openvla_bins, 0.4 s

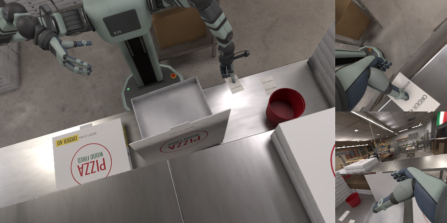R -244 -173 809, 94 5 32, 12 87 -48, 81, tips 13 -10 103, 18 89 104, 3 90 105, -11 90 102. L 309 -164 1288, 29 86 41, 8 41 -91, 81, tips 12 9 103, 18 -84 105, 3 -84 105, -10 -85 102. Camera 2057, -13 -38 -92

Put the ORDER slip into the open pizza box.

128 128 128 128 128 128 255 128 128 128 128 128 128 128 128 128 128 128 128 126 127 112 123 129 128 235 129 128 128 128 130 128 128 129 128 128 130 128
